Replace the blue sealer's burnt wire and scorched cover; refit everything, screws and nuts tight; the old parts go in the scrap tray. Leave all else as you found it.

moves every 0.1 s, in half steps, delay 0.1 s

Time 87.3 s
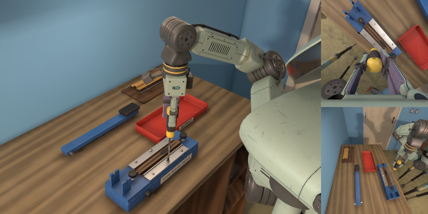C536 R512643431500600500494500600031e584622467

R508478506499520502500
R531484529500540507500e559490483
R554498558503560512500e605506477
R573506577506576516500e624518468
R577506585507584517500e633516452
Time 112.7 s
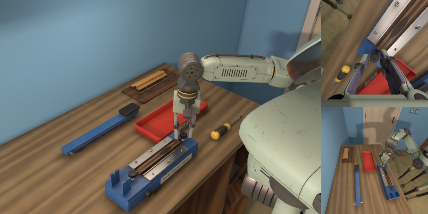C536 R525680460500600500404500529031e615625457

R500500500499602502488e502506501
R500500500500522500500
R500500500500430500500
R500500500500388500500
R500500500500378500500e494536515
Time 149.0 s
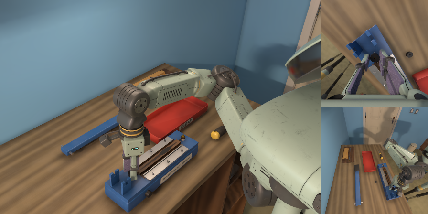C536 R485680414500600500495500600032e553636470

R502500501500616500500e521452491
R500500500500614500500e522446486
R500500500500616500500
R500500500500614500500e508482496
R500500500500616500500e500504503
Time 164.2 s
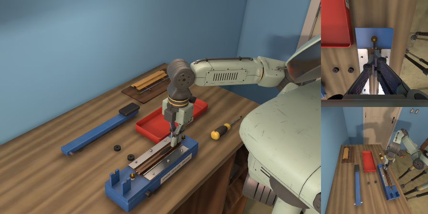C536 R518682451500600500575500434000e607627463

R498504499
R493504495
R490504490
R488504486
R488504486e484490501
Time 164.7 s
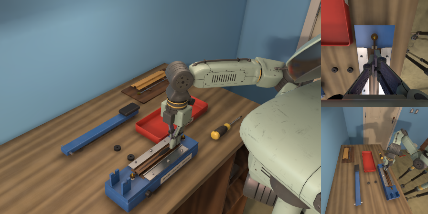C536 R516682449500600500575500434000e605627463

R486504485
R488504486
R493504490
hold
hold
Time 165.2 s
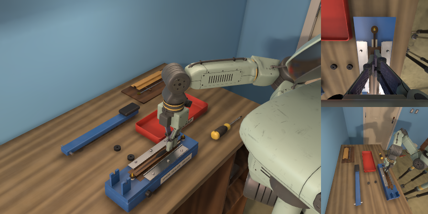C536 R514682447500600500575500434000e603626464

hold
R517486504503500502506
R535472513507500507500
R552476520511500513500
R554490521511500513500e586520463
R534500514507500507500
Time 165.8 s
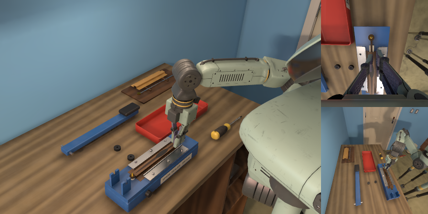C536 R522678450493600506575509434012e617628458

hold
R500500500500500500500
hold
R500502500
R500510500
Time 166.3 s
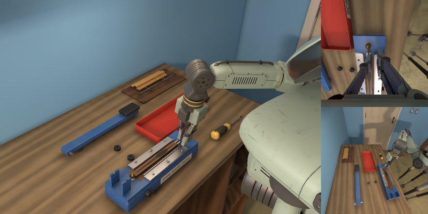C536 R525678451491599508574512434012e620629456

R500518500
R500520500
R500518500
R500512500
R500508500500500500496
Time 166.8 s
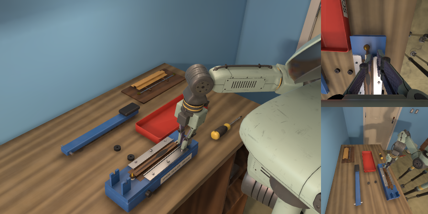C536 R525683451491599508574512434012e620631457

R500504500
R500506500
hold
R500502500500500500494
R501504498
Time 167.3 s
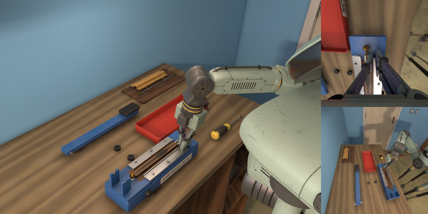C536 R525683451491599508574512434004e620632457

hold
hold
hold
hold
R501502498497500498500
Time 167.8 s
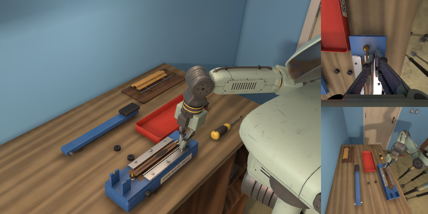C536 R525683451490599508574513435001e620632457

R501500498496500495500
R498496499493498493500
R498492499491496491500
R498492499493498493500
R500494500495500494500
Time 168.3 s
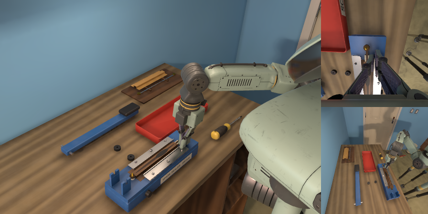C536 R525682451497600503576505435001e616631459

R500494500496500495500
hold
R500496500
R500496500
R500494500
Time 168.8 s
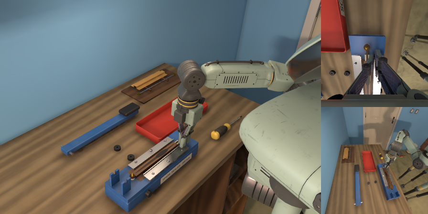C536 R525681451499600501576502435001e615630460

R500494500e501492496
R500492500
R500490500
R500490500
R500494500
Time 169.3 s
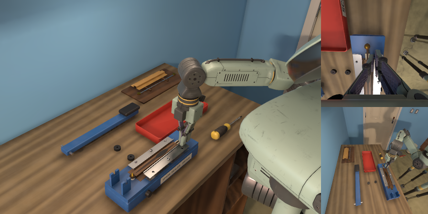C536 R525679451499600501576502435001e615628459

hold
hold
R500482500
R497464500
R482464504
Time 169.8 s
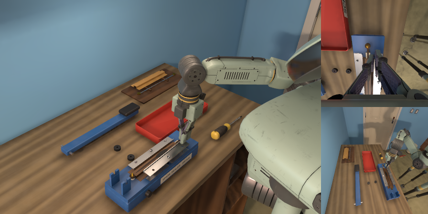C536 R525675451499600501576502435001e614627459

R463476510501500498500e460476511
R442488520e441472517
R425496525504500498500
R418500525
R417500527504500498500e413506529
